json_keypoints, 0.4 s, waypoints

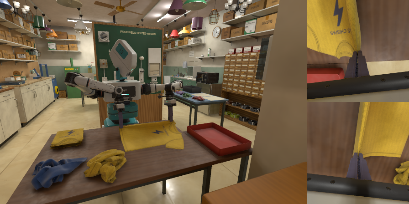R 401 -79 874, 18 0 -98, 98 -3 18, 3. L 416 317 875, 18 0 -98, -98 4 -18, 3. Base. Camera 1429 -247 1306, -90 36 -24, 37 93 0
{"right": {"points": [379.8, -78.5, 992.4, 389.6, -78.5, 872.2, 412.6, -79.3, 876.3]}, "left": {"points": [394.3, 316.6, 993.0, 404.2, 317.3, 872.8, 427.3, 316.4, 877.0]}, "base": [0.0, 0.0, 0.000]}

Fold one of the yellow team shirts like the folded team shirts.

{"right": {"points": [344.8, -76.4, 965.9, 363.8, -77.5, 847.0, 385.0, -78.2, 852.4]}, "left": {"points": [359.2, 318.0, 966.3, 379.5, 318.3, 847.6, 398.8, 317.5, 852.6]}}
